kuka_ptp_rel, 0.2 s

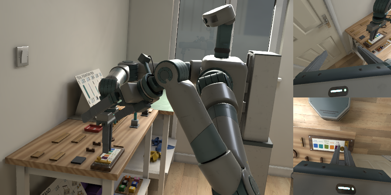R joints 88 -10 -94 87 -92 87 -79, 475 208 853, 0 -1 -100, 5 100 -1, 17. L joints -22 58 75 132 -82 91 -11, 391 522 1087, 76 -26 -60, -43 -89 -15, 128. Torso joints 638. Base. Camera 113 1365 1349, 18 -96 -22, -98 -19 7

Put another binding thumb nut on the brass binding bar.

R: PTP_REL {A1 -0.69, A2 -1.03, A3 -0.61, A4 -0.57, A5 -0.78, A6 -0.89, A7 -2.35}
R: GRIP(0.0)
L: PTP_REL {A1 0.00, A2 0.08, A3 -0.05, A4 0.10, A5 -0.03, A6 -0.04, A7 0.15}
